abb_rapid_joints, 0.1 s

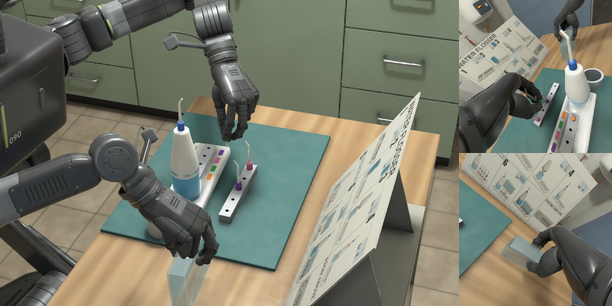R joints 113 44 -91 95 -104 69 -136, 602 -179 108, 0 0 -100, 98 19 0, 28, tips 15 23 124, 24 67 126, 7 67 126, -10 43 56, -22 42 51. L joints 118 51 -91 108 93 -57 32, 522 119 142, -1 -20 -98, -84 53 -10, 3, tips 15 -38 124, 24 -54 125, 5 -57 125, -10 -43 56, -22 -42 51. Torso joints 181. Base. Camera 1083 -901 954, -39 70 -60, 89 45 -4
T_ROB_R: MoveAbsJ [113.5,44.1,-91.4,95.4,-104.3,69.3,-136.1], vmax, fine, tool0;
T_ROB_R: g_MoveTo 28.2;
T_ROB_R: Set_thumb [15.3,23.5,124.4];
T_ROB_R: Set_index [23.7,66.7,125.7];
T_ROB_R: Set_middle [6.6,66.8,125.7];
T_ROB_R: Set_ring [-10.1,43.3,55.6];
T_ROB_R: Set_little [-22.1,42.2,50.6];
T_ROB_L: MoveAbsJ [117.7,51.4,-91.2,108.3,92.9,-56.5,31.6], vmax, fine, tool0;
T_ROB_L: g_MoveTo 2.7;
T_ROB_L: Set_thumb [15.4,-37.7,123.9];
T_ROB_L: Set_index [24.0,-54.3,124.9];
T_ROB_L: Set_middle [5.4,-56.6,125.5];
T_ROB_L: Set_ring [-10.0,-43.1,55.8];
T_ROB_L: Set_little [-21.8,-41.6,50.7];
Set_torso [181.3];
Set_base [0.0,0.0,0.0];

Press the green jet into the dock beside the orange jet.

T_ROB_R: g_MoveTo 13.2;
T_ROB_R: Set_thumb [16.2,38.5,121.2];
T_ROB_R: Set_index [22.1,59.7,124.1];
T_ROB_R: Set_middle [5.8,59.2,122.7];
T_ROB_R: Set_ring [-10.4,42.7,55.6];
T_ROB_R: Set_little [-21.7,42.2,50.6];
T_ROB_L: MoveAbsJ [121.8,51.9,-96.1,117.9,77.4,-60.5,59.7], vmax, fine, tool0;
T_ROB_L: g_MoveTo 0.0;
T_ROB_L: Set_thumb [18.1,-59.2,114.8];
T_ROB_L: Set_index [21.7,-44.1,120.5];
T_ROB_L: Set_middle [5.2,-44.9,119.5];
T_ROB_L: Set_ring [-10.3,-42.6,55.8];
T_ROB_L: Set_little [-21.4,-41.6,50.6];
Set_base [0.1,0.1,0.0];
